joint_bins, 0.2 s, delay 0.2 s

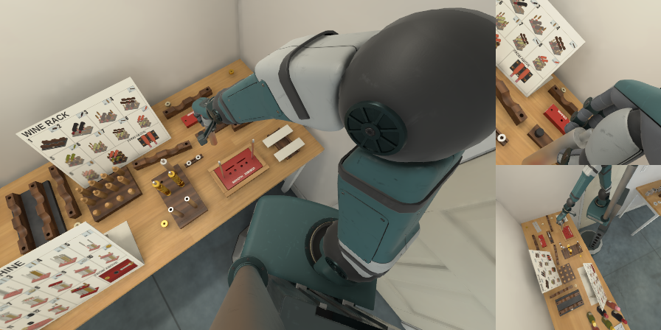R joints -58 16 128 -2 -1, 303 419 326, 2 1 -100, 52 86 1, 17, tips 16 31 124, 24 63 125, 6 63 125. Torso joints 798. Base. Head 18 69. Camera -7 189 924, 34 11 -93, 31 -95 0

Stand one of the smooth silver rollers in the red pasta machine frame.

130 155 127 101 127 5 128 128 128 128 128 128 128 128 128 128 128 128 128 128 128
